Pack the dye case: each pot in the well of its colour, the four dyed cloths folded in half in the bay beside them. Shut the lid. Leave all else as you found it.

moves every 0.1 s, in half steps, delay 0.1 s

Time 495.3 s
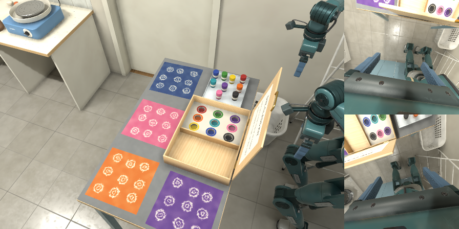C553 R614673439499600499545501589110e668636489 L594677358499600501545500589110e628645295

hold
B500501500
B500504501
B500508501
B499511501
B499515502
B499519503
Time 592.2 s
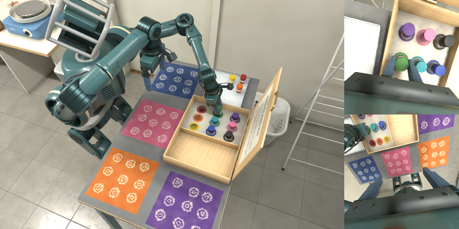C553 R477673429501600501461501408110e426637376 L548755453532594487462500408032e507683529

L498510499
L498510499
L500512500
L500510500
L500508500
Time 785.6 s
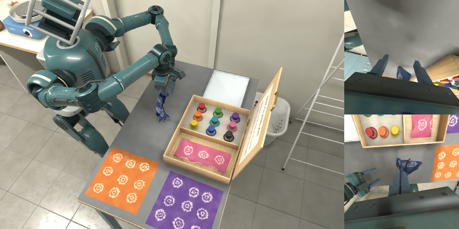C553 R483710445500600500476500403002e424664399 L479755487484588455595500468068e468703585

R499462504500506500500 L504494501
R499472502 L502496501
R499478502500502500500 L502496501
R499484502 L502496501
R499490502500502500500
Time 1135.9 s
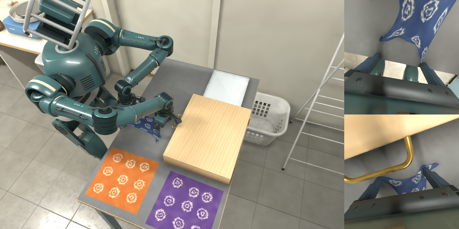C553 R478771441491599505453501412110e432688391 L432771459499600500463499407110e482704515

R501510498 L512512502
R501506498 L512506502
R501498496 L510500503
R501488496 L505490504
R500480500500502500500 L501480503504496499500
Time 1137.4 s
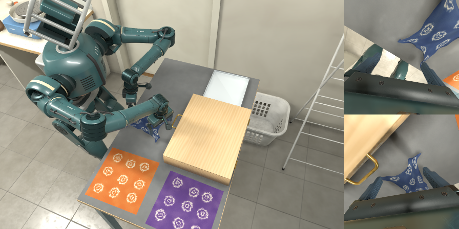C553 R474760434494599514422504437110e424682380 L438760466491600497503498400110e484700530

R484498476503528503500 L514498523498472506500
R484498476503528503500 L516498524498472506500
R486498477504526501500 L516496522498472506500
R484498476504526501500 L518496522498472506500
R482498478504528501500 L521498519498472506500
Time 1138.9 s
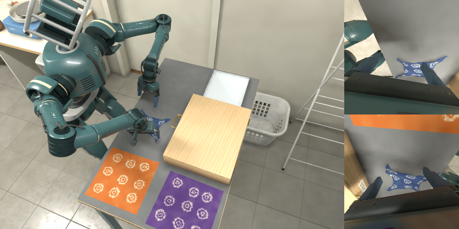C553 R457759422506596526401503511110e403675362 L456759475484597480574498433110e478701560

R474502502502524501500 L525502495498474506500
R478502504503522503500 L522502496499478504500
R480500502503520503500e483506488 L520502496499480504500
R485500502502514501500e485510489 L516502497499484502500
R487502500502510501500e486510490 L511502497499488502500
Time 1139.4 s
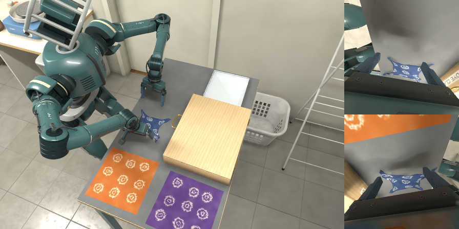C553 R451759423511596527406501533110e398675360 L463759474484595475588501452110e477702563

R491502501502508501500e493504496 L509502499499492502500
R496502501500506500500e495502496
L503500499498498499500
hold
hold
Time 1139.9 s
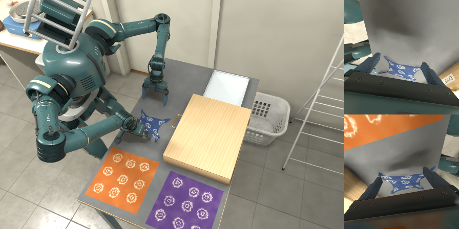C553 R449760423512596527408501539110e396676358 L465759473485595473591502458110e477703563

R500500500
hold
hold
L497500501
L497498501
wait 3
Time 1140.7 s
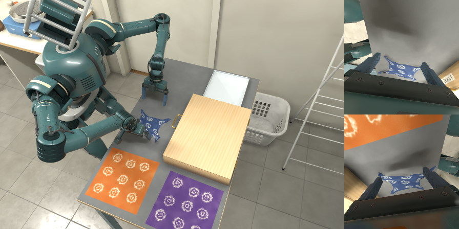C553 R449760423512596527408501539110e396676358 L464759473485595472591502458110e477703564

R504500501500502500472 L502502494500498500478
R507500504503506499500 L502502486500496500500
R516502509505514497500 L505504476497492501500
R524504512506520495500 L510504468494488500500
R529506513508524496500 L513504458494484500500
R533506516508526494500 L514506450492482500500
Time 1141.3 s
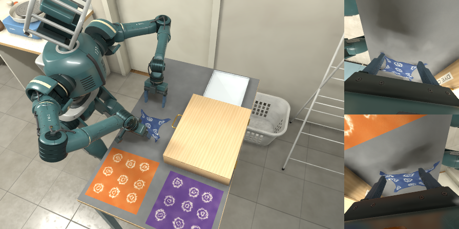C553 R452760425516595528412501547083e397676359 L466760468487594470593501463088e478704560

R535506517508528494500 L512506447491480501500
R535506517508528494500 L514506450491480501500
R529512513508526494500 L514510454494484500500
R524516510508524494500e515504507 L512514460494486498500
R515518507505514497500e516506509 L506518475496492499500
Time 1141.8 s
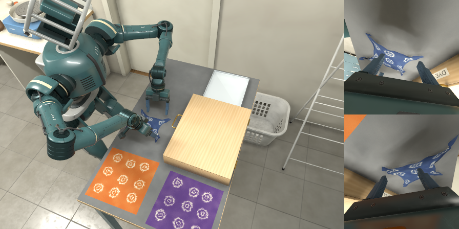C553 R461762429528591530427501568082e402678361 L470761455492592461598500480088e481707551

R507518504 L502520486
R502514501 L502518494
R500508500 L501512498
L499506502
hold
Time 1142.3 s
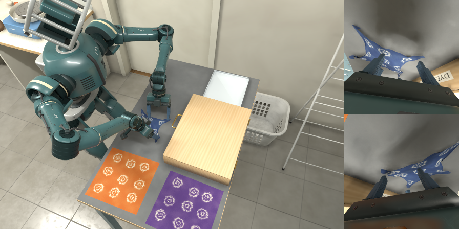C553 R463766430531590530431500572082e405680362 L471766451494591459599499483088e481710548

L500500500
hold
R500502500 L500502500
R500510500 L500508500
R500518500 L500518500
R500524500 L500526500
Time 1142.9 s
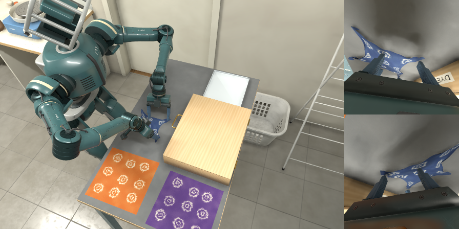C553 R463768430531590530431500572082e405681362 L471767451494591459599499483088e481710548

R501526498 L500526500
R500526500 L499528502
R498528499 L499530502
hold
R498526499 L497528501
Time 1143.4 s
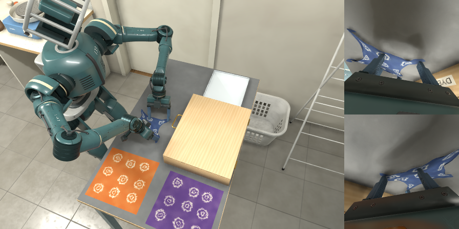C553 R463770430532590531431500572082e406683362 L471769451494591458599499483088e480712549

R498524499
L499526502
R500522500 L499524502
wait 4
R499522497
R499522497497500503500 L499526502504498501500
L501526503506498502500
R500522494496498505500 L503526505506500502500
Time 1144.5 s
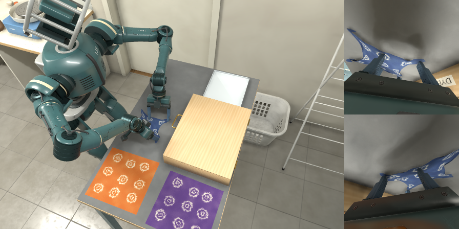C553 R463770430532590530431500572082e406683362 L471769451494591458599499483088e480712549

R500522492496496505503 L505526506506500500503
R501522490496494505500 L506526508508500500500
R500524485496492505500 L509526511508500500504
R503524482494492505500 L510526514508502500500
R504524480494492506504 L514528515508502500500
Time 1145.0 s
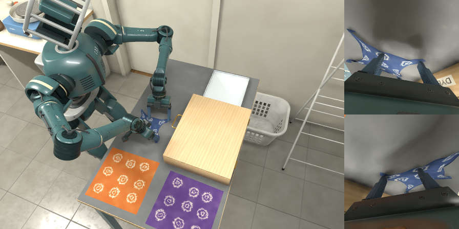C553 R463770429529591530427500569084e406682363 L471769451494591460598499482091e481711548

R503526478494492506500 L516528515511502499500
R503526478494494506503 L517528518511500499503
R503526476494494506500 L517528518511500499500
R503526476494492506503 L519530519511500499500
R501526475492492506500 L519530519513500500500
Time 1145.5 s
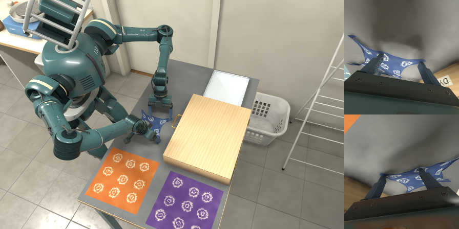C553 R464770427525592530423500564091e406682363 L473769453494593463598499480093e481711548

R501526475491492508503 L521530519513500500503
R501526475491492508500 L519530519511500499500
R501528475492492506503 L519528519511500499500
R501528475494492506500 L519528519513500500500
R502526473492492506500 L519530519511500499503
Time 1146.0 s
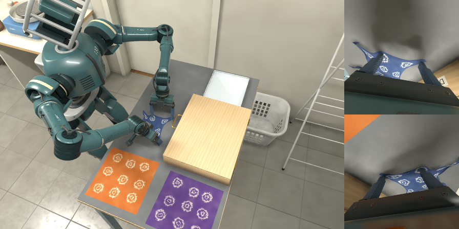C553 R464770425521593529418500557094e406683363 L475769455494594467598499478096e481710548

R502526473492494506503 L517528518511500499500
R503526476492494506503 L517530518511500499500
R503528478492494506500 L516530517511500499500
R500526479 L516530517511500499500
R500526479494496505500 L516530515
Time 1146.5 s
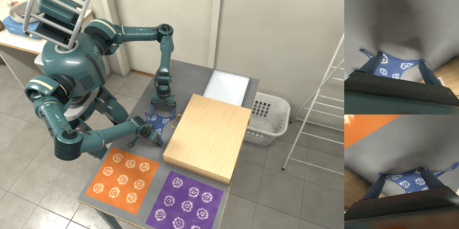C553 R465770422517595527415501552096e407683363 L477769456494595470597499477098e481709548

L514530515509498499503
R501528484 L514530515
R501528484 L512530514508500500500
R501526484 L512528514
L512530514
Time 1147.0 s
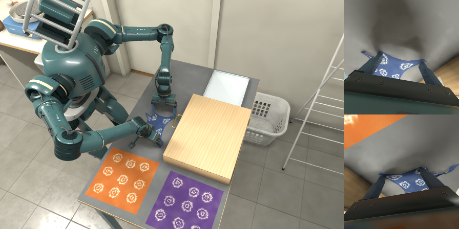C553 R465770422517595527414501551096e407683363 L477769456494595470597499476099e481709547

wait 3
R501528484494500505500
R500528481492500506500 L512530514511496499500
R500526479492500506503 L514530517513496500500
R499526477492500506500 L517530520513498500500
R498528474492500506500 L518530522
